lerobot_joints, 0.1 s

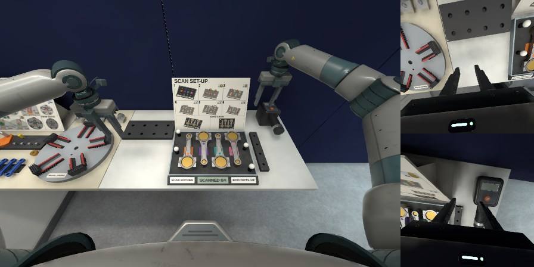R joints 88 40 -85 70 -92 93 -149, 730 -345 145, -1 0 -100, -1 -100 0, 70. L joints 87 67 -84 119 91 -94 -127, 504 373 153, 0 0 -100, 0 -100 0, 46. Torso joints 701. Base. Head 0 50. Camera 133 1 602, 64 0 -77, 0 -100 0
{"right_j1.pos": 88.3, "right_j2.pos": 39.6, "right_j3.pos": -85.0, "right_j4.pos": 69.9, "right_j5.pos": -92.2, "right_j6.pos": 93.4, "right_j7.pos": -149.5, "right_grip.pos": 55, "left_j1.pos": 87.5, "left_j2.pos": 66.7, "left_j3.pos": -83.9, "left_j4.pos": 119.4, "left_j5.pos": 90.8, "left_j6.pos": -93.7, "left_j7.pos": -127.2, "left_grip.pos": 36, "t1.pos": 701.0, "forward.pos": 0.0, "left.pos": 0.0, "turn_left.pos": 0.0, "pan.pos": 0.1, "tilt.pos": 49.9}

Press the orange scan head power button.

{"right_j1.pos": 88.6, "right_j2.pos": 41.0, "right_j3.pos": -85.0, "right_j4.pos": 62.4, "right_j5.pos": -92.9, "right_j6.pos": 93.2, "right_j7.pos": -158.3, "right_grip.pos": 55, "left_j1.pos": 87.5, "left_j2.pos": 66.6, "left_j3.pos": -83.9, "left_j4.pos": 119.4, "left_j5.pos": 90.8, "left_j6.pos": -93.7, "left_j7.pos": -127.3, "left_grip.pos": 36, "t1.pos": 700.9, "forward.pos": 0.0, "left.pos": 0.1, "turn_left.pos": 0.0, "pan.pos": -0.1, "tilt.pos": 49.9}
